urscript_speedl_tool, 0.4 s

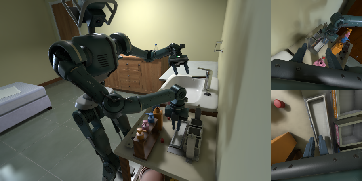R 173 506 597, 1 100 2, 88 0 -48, 14. L 253 275 810, 4 54 -84, -100 1 -4, 56. Base. Camera 546, -3 42 91, 100 8 0

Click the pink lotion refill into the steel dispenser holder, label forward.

speedl(in_tool([-0.119, -0.007, -0.161, -0.04, 0.58, 0.29]), a=5) # right
rq_move(183) # right
speedl(in_tool([-0.171, 0.096, 0.054, 0.02, -0.08, -0.01]), a=5) # left
rq_move(153) # left
set_base([0.000, 0.000, 0.000])
